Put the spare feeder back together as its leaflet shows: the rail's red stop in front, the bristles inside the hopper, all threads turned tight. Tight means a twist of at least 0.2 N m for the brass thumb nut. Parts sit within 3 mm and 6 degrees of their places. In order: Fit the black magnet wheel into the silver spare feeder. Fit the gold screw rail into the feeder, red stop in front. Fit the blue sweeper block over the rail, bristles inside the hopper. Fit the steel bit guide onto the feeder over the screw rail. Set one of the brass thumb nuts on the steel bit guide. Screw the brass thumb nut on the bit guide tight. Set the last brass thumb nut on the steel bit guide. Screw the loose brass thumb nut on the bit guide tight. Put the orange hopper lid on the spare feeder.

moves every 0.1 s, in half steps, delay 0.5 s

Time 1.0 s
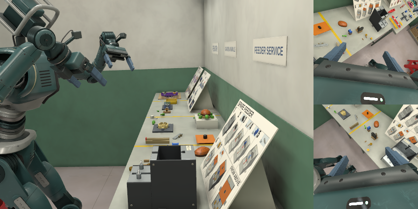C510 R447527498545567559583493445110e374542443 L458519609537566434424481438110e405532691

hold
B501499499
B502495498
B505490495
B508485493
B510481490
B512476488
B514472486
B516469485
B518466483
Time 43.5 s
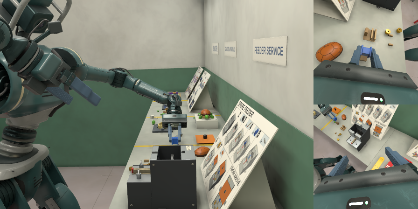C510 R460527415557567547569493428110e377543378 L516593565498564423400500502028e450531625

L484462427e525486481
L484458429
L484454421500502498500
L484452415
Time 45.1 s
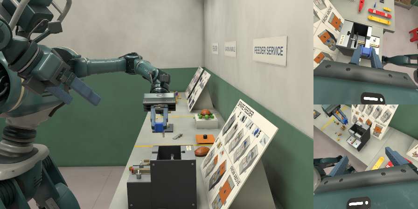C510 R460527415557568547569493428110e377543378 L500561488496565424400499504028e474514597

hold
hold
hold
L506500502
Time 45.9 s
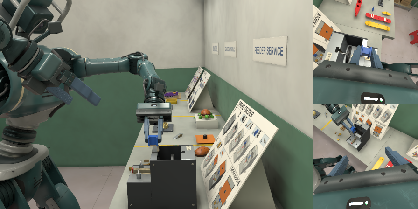C510 R460527415557568547569493428110e377543378 L496566472496564423400499504028e479514584

L498522498506500506500
L494512496
L492506492500500498500
L492508494494500492500
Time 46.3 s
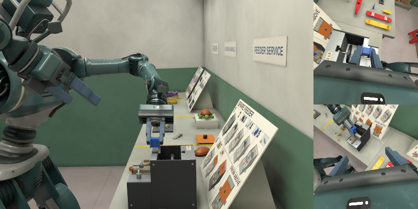C510 R460527415557568547569493428110e377543378 L498570472492568427400492504028e480516581

L496510500487500489500
L498506500490502493500
hold
hold
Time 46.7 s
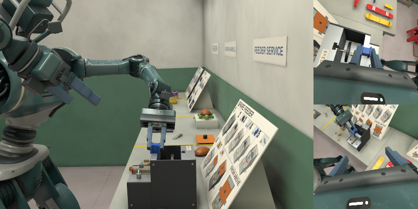C510 R460527415557568547569493428110e377543378 L498572471490569429401490503028e480517579

L498508500496500498500
L498518500494500494500
L498526500
L500524500
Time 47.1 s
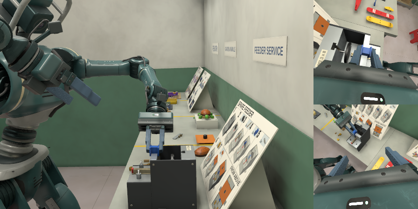C510 R460527415557568547569493428110e377543378 L497574471495566425400496504028e480519581

L500520500
L500514500
hold
L500506500500500500500
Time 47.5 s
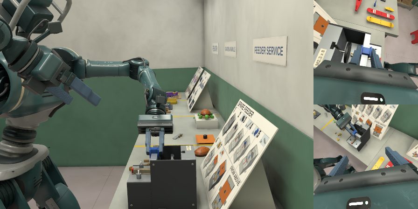C510 R460527415557567547569493428110e377543378 L497576471497564423400499503028e480520582

hold
hold
L500508500500500500511
hold
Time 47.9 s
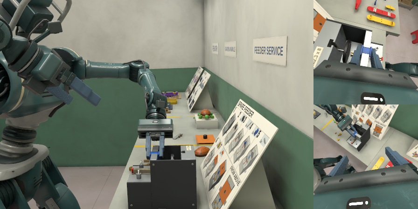C510 R460527415557567547569493428110e377543378 L497579471496564423400499504028e479523582

hold
hold
L500486506
L501468518
L506450542504496500540
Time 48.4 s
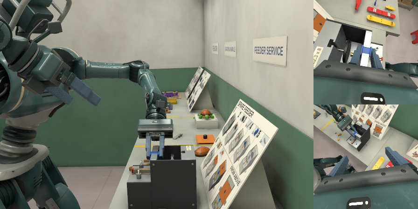C510 R460527415557567547569493428110e377543378 L497580471496564423400498504033e479524582

L511440565508490500540
L519444593514482499540e473426567
L524460617518476501540e462426576
L526480623520474503540e456448576
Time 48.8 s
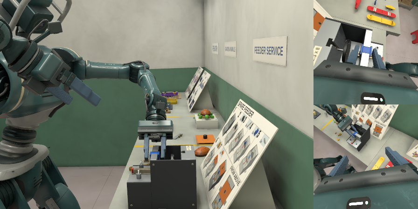C510 R460527415557567547569493428110e377543378 L497579472496564423400499504039e479522584

L522502613518478503540e459476564
L519518595516482503533e465486552
L516522583514484503500e470494542
L517526589514482503500e466498544
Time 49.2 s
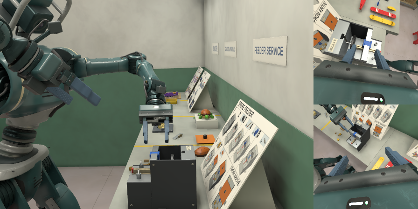C510 R460527415557567547569493428110e377543378 L500567487503569428400499494064e474508597

L522532609518478503500
L522534619518476505500
L520532615516478505500
L517530601514480505500
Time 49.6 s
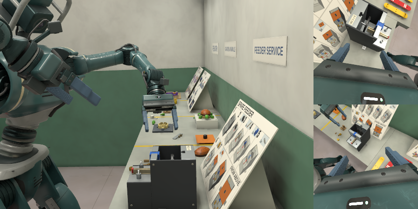C510 R460527415557567547569493428110e377543378 L504568509512577437402498479100e466504609

L514524585514482505500
L517524587514482507500e475500521
L520530605516480507500e469510526
L520534617516478509500e464520530
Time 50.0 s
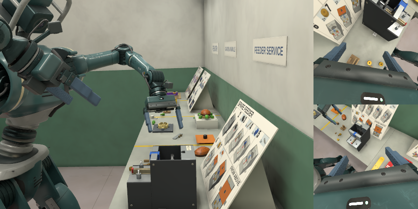C510 R460527415557567547569493428110e377543378 L508574531518584449407498464110e457506620

L518534619516476509500
L515528601515480509500
L512522583512484507500
L512522583510482507500
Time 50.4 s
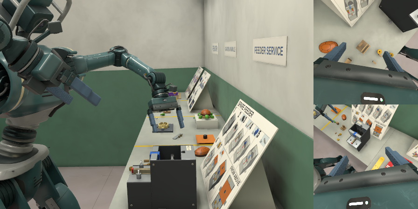C510 R460527415557567547569493428110e377542378 L511580550520589460412498452110e451507625

L515528601513478509500
L518532617515476511500
L518532619515478513500
L515528603511480511500
